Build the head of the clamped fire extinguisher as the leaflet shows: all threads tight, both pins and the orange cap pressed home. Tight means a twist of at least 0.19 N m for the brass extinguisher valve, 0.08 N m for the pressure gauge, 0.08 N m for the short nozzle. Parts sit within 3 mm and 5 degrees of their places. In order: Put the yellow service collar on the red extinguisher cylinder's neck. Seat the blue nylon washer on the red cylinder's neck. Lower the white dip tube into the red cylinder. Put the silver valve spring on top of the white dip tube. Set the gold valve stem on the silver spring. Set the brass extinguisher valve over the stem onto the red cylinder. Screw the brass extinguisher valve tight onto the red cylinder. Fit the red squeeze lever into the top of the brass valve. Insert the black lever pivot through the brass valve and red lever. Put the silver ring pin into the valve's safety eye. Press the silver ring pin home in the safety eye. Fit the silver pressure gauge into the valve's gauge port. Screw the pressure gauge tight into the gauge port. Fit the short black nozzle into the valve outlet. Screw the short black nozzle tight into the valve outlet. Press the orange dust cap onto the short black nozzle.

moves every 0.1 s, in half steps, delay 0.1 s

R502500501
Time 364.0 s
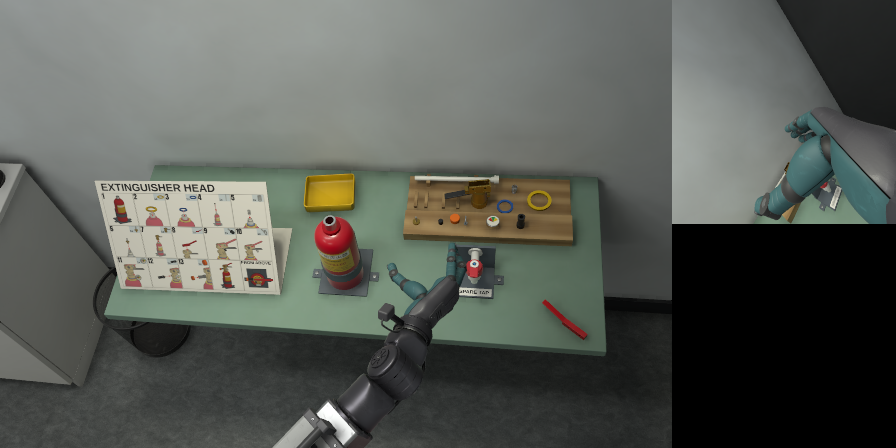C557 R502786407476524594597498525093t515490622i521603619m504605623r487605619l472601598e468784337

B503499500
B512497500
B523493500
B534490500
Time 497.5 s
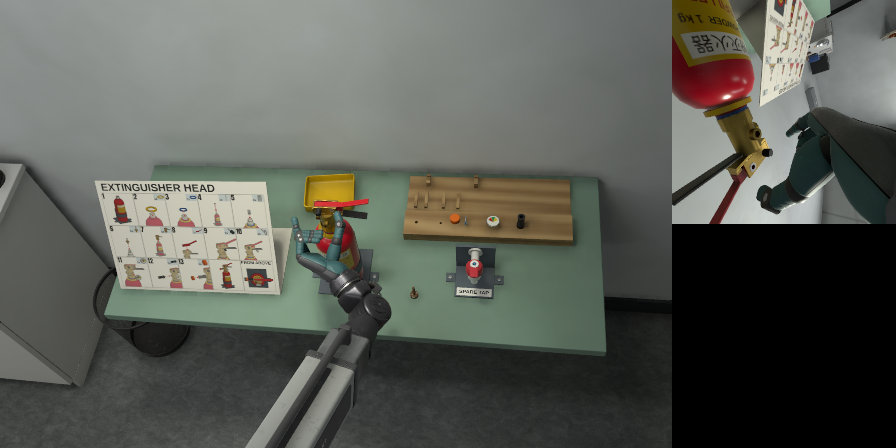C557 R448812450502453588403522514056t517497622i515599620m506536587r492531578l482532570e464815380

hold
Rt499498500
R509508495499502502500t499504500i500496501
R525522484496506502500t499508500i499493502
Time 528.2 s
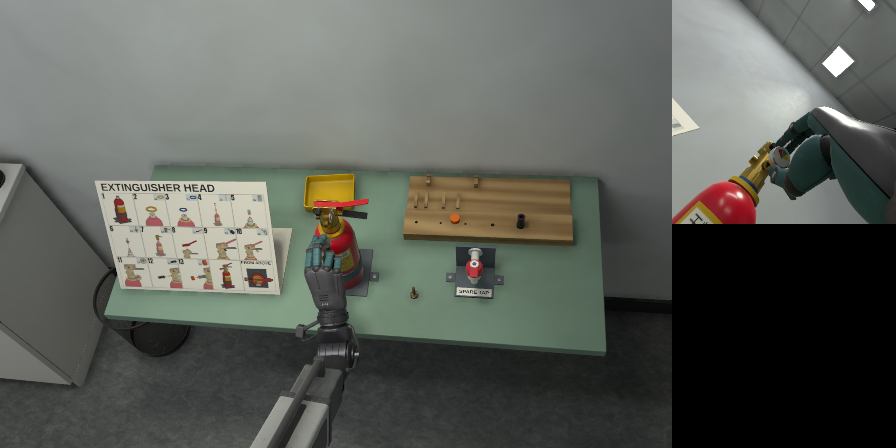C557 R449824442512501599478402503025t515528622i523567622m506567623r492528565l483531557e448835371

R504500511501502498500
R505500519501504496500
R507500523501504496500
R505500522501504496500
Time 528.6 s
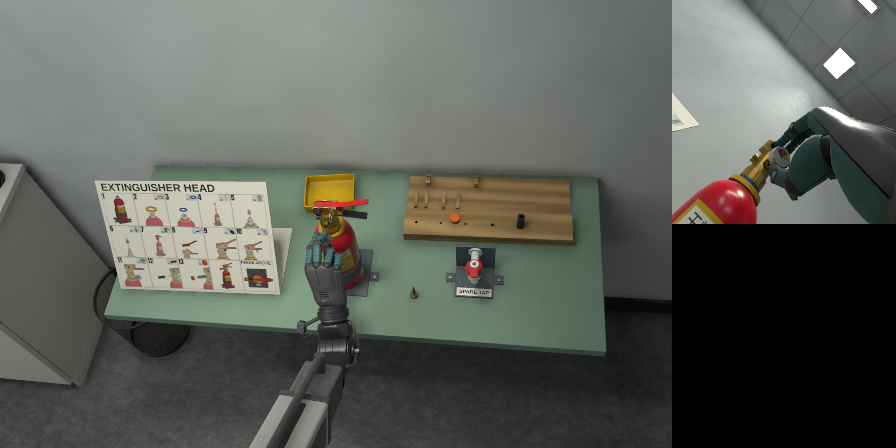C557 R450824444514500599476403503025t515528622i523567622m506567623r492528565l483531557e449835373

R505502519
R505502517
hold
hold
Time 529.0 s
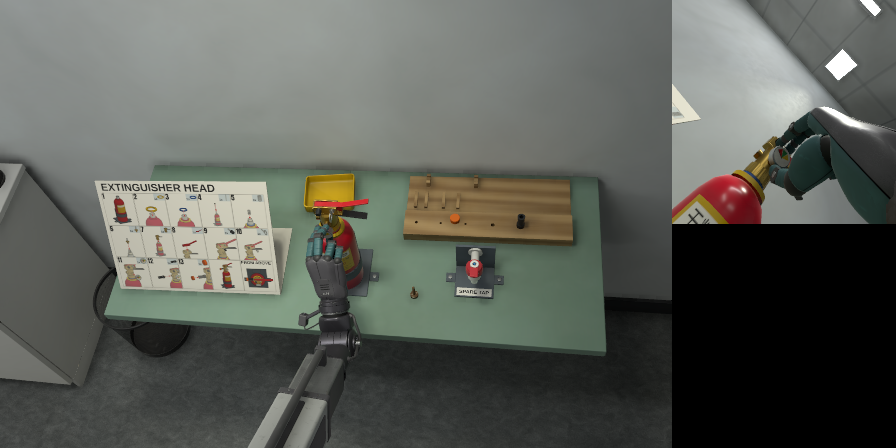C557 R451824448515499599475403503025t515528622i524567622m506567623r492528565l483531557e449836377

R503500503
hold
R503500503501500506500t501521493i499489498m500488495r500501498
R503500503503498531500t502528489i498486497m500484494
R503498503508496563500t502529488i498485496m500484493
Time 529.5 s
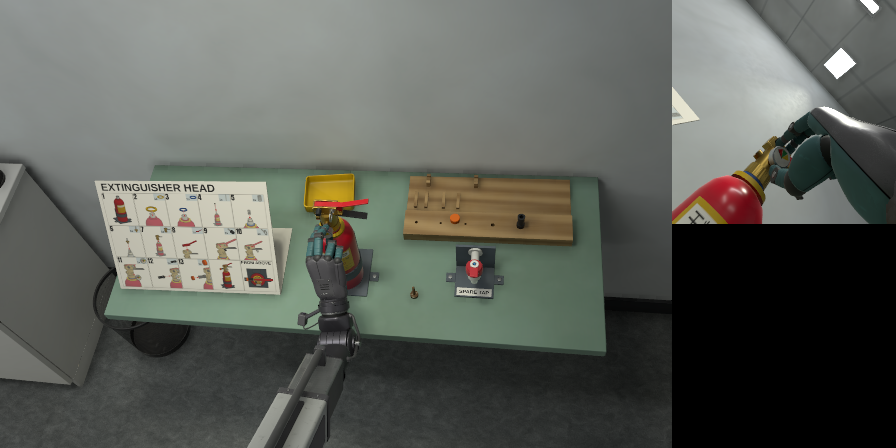C557 R451824448515499599479402502024t515528622i524567623m506567623r492529564l483531556e449836377

R502498501513498590500
R500500503514500607500
R502500504515502612500i498487497m499485494
R503500503514502614500t504530488
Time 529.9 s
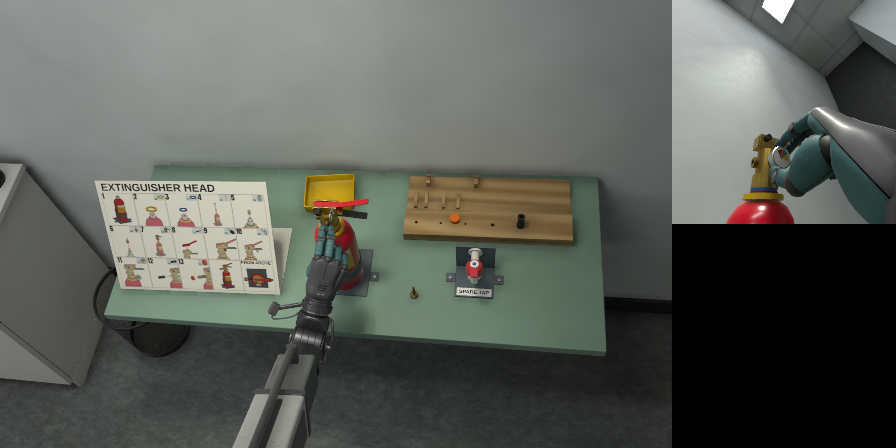C557 R450824448514500599546411493024t514528622i524566622m507566622r492529564l483531556e435836379

R503498503515502615500
R503500503515502615500
R503500503514502614500
R503498503514502614500
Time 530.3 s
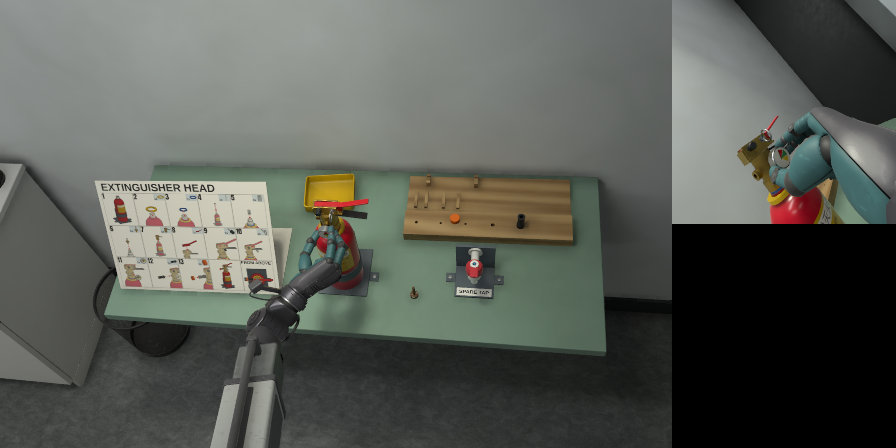C557 R451824448515500599596477486024t514528622i524566623m507566623r492529564l483531556e420824380

R503500503514502614500
R503500503514502614500
R503500503514502614500
R503500503515502609500
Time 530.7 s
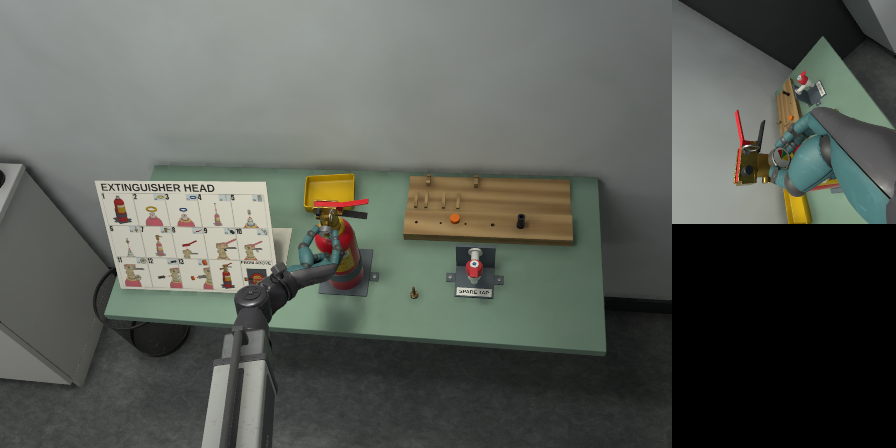C557 R450824448515502599580559487024t514528622i524566623m507566623r492529564l483531556e419803379

R503500503514500598500
R503500503511500578500t505530487
R503498503506500543500
R503498503500500516500
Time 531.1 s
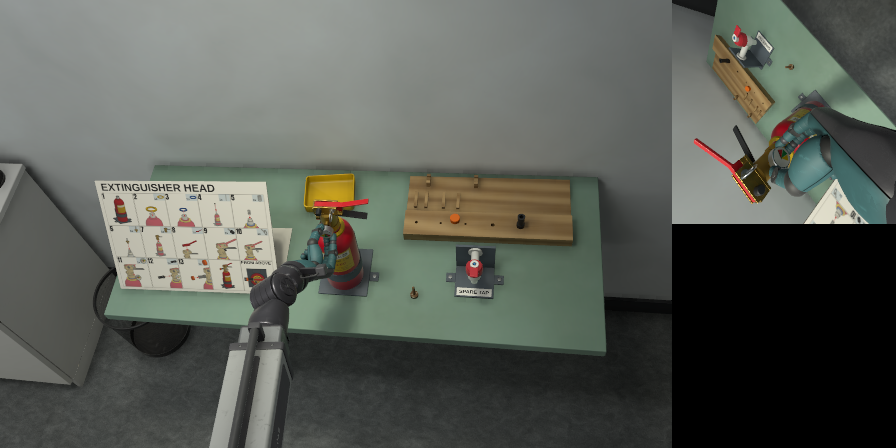C557 R450823448515501599527596494024t515528622i524566623m506567623r492529564l483531556e430791377

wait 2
Rt503522492i498489497m499487495
R503500500t501508498i499496499m500496499r500500499
Rt500499500i500501500m500501500r500499500l501500500
Rr499500500l499500500
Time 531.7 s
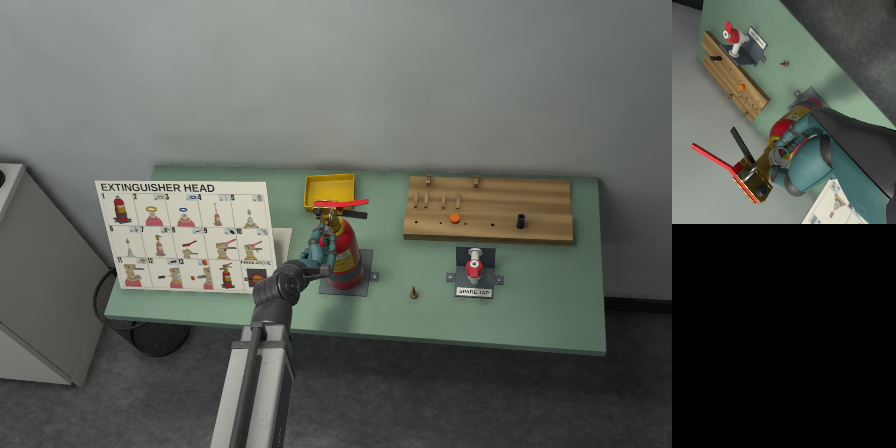C557 R450823448515502599525597494026t515528622i524568623m506568623r492529564l483531556e431790377

Rt500499500r500501500l499500500
R503502500501498496500i500501500m500501500r500501500l500500501
R502502494499498476500t500498500i500503500m500503500l501500500
R500502487495498452500t500493500i500506500m500507500r500500503l501500504
R501502486492498427500t500492499m500505500r499501505l500500504
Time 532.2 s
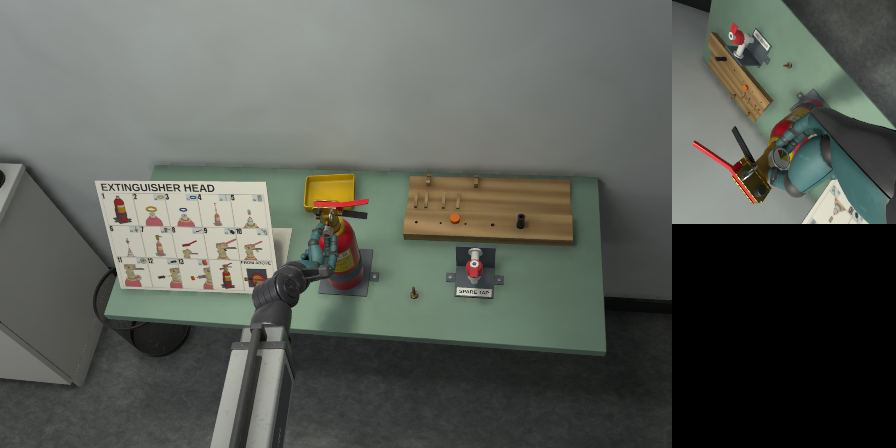C557 R450823447514502599532594494030t515525622i524570623m506570623r492529564l482531557e430791376

R500502490487498408500t500495500r499501506l500501509
R500498497487500395500t500499500r499501506l500500505
R500498500488500390500r500501505l500501508
R502498501488500390500t500501500
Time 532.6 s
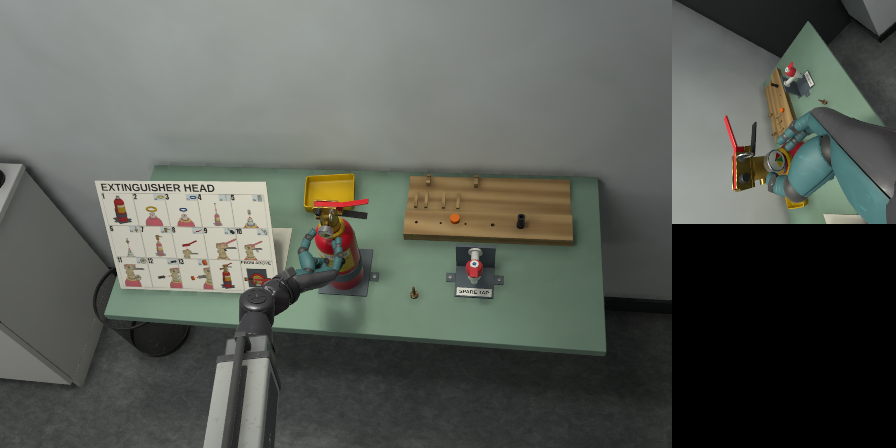C557 R450824445513502599583555488042t515519622i524575623m506575623r491530572l482531564e420802375

R502500501488500390500r500501503l500501505
R502502501486500389500r500500502
R502502501486500389500r500500502l500501502
R503502503488500390500
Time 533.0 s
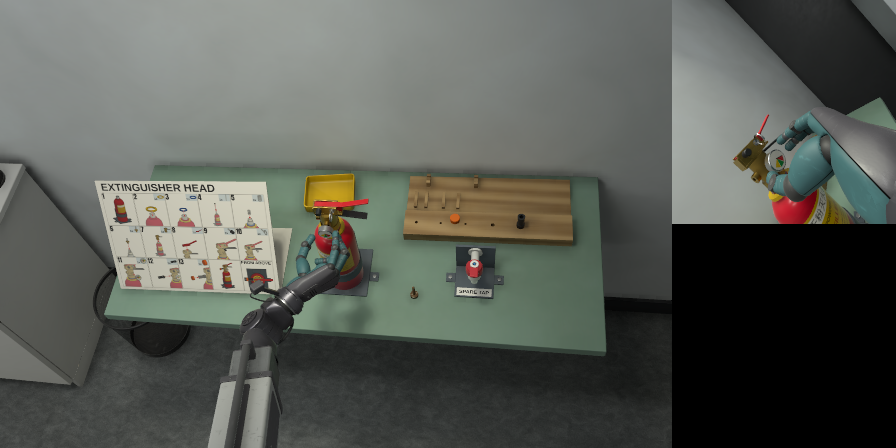C557 R450823445513501599596474488041t515519622i524575623m506575623r492531577l482532569e420821377

R504502501488500390500
R504502501486500389500
R504502501486500389500
R506504499485500391500
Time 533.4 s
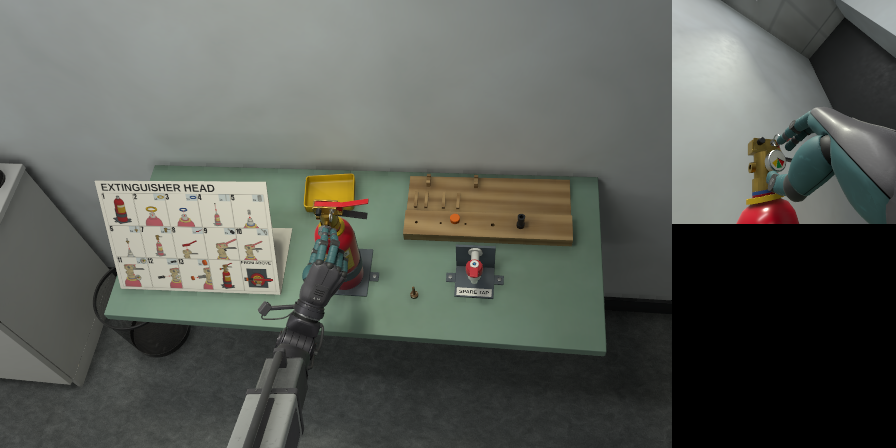C557 R450823445513501599545411495041t515520622i524575623m506575623r492531578l482532570e433834376

R506502499485500391500
R506500499486498389500
R507500501485498391500
R507502501485498391500
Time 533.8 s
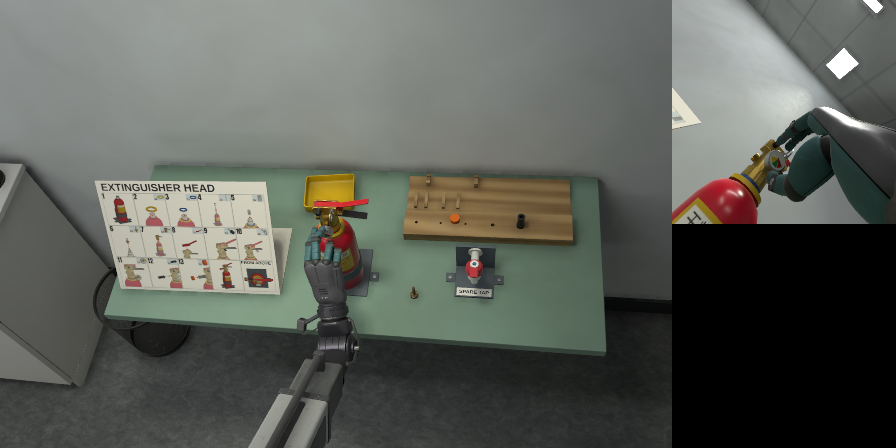C557 R450823445514501599465406506041t515520622i524575623m506575623r492531578l482532570e451833374

R504500501485498391500
R506498502485500391500
R507498501484500389500
R506498502484498389500
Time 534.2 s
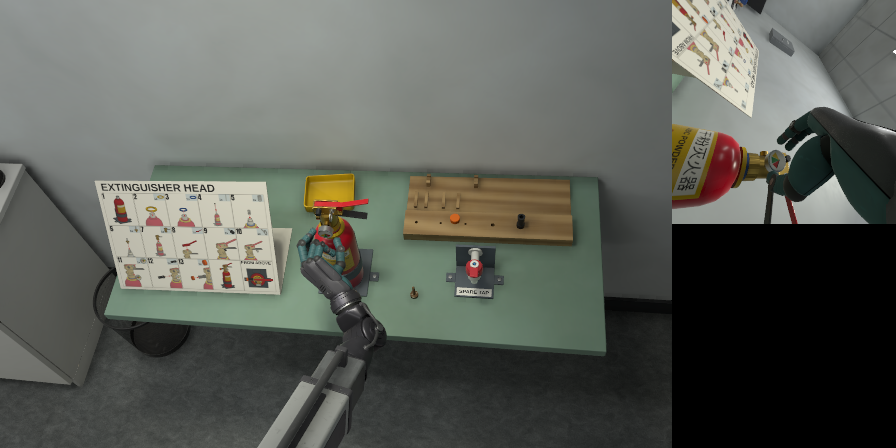C557 R450824445514500599408463513041t515520622i524575623m506575623r492531578l482532570e462818371

R505500507484498392500
R503500512487500405500
R503498515489500422500
R504498511494500454500
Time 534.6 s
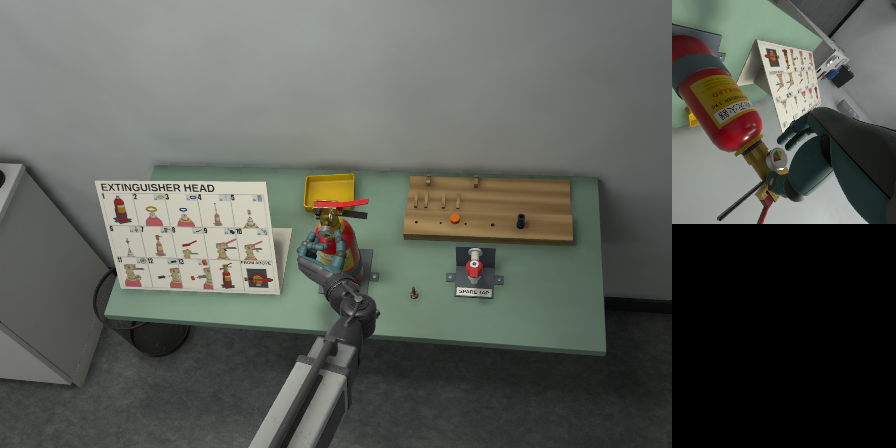C557 R451824446513500599410541512041t515520622i524575623m506575623r492531578l482532570e459800372

R503500505497500485500
hold
hold
hold
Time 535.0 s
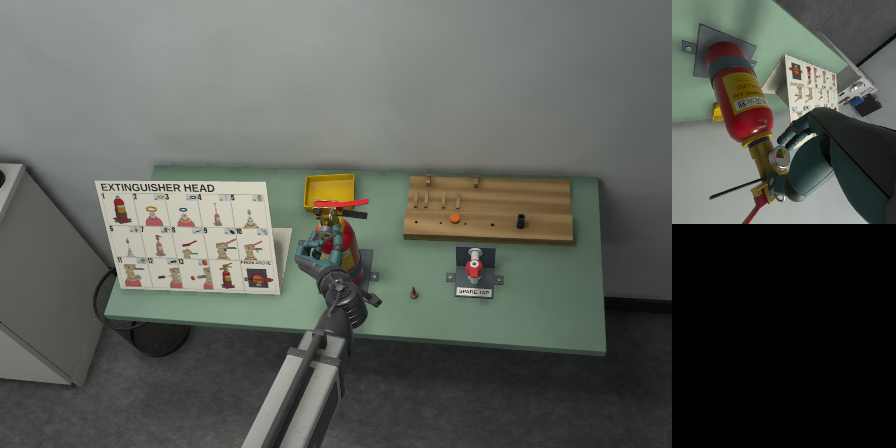C557 R451823448513500599420559510041t515520622i524575623m506575623r492531578l482532570e457796373

hold
R500500500
R500502500
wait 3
R500500503500502500500t500503500i500496500m500496500
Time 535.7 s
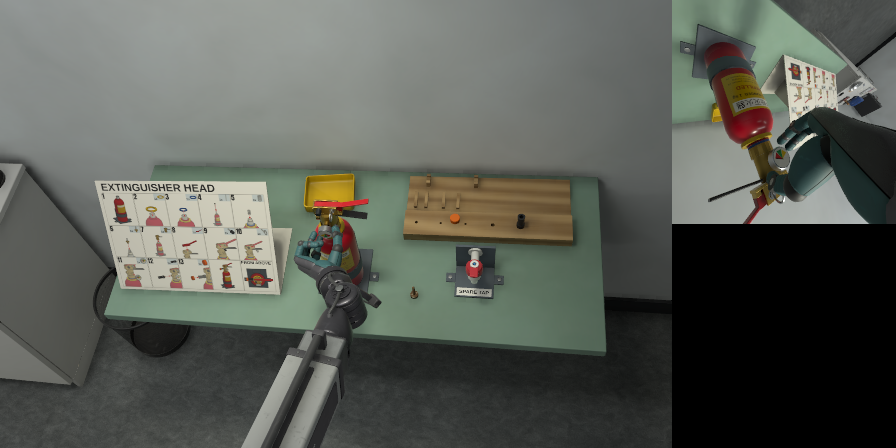C557 R451824448513501599420559510041t515520622i524575623m506575623r492531578l482532570e457796373

R499500504500504500500t500505500i500494500m500494500
Rt500505500i500494500m500494500
Rt500504500i500494500m500494500
Rt500504500i500494500m500494500
